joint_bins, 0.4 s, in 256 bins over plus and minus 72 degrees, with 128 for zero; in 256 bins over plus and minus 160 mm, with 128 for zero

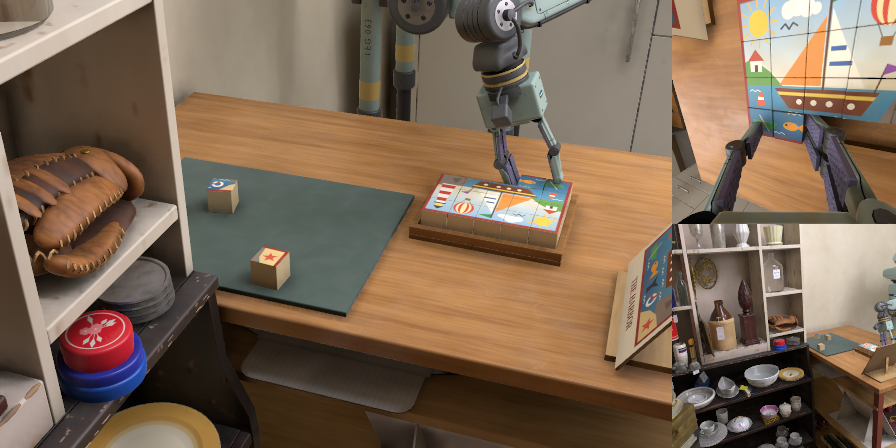R joints -91 109 86 123 90 94 -31, 579 269 56, 1 36 -93, -2 -93 -36, 54. Torso joints 579. Base. Camera 1742 383 657, -80 -30 -52, -34 94 -1

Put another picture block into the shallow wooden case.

126 128 124 125 123 129 132 115 128 128 128 128
